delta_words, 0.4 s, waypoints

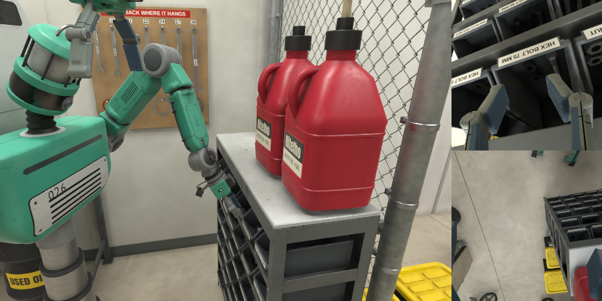R -155 28 393, 0 100 0, 17 0 98, 116. L 39 508 819, 52 86 1, -1 0 100, 42. Base. Camera 633, 0 34 94, 100 0 0

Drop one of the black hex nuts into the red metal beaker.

R away 1 L right 90 down 76 away 6 tipnear 8 tipright 26 close 4 B500500500
